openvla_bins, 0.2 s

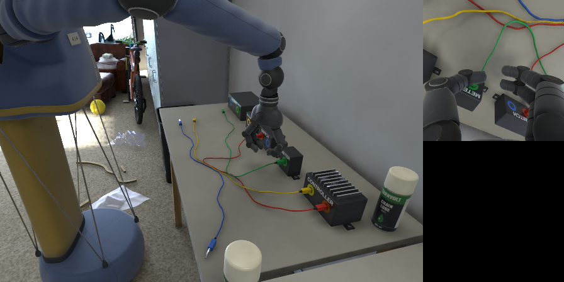R 182 38 972, 0 89 47, -70 -33 63, 26, tips 0 -25 159, 15 24 160, -15 24 160. Base. Camera 571, 1 -88 -47

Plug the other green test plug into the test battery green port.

114 106 164 127 110 117 44 128 128 128 128 128 128 128 128 128 128 128 128
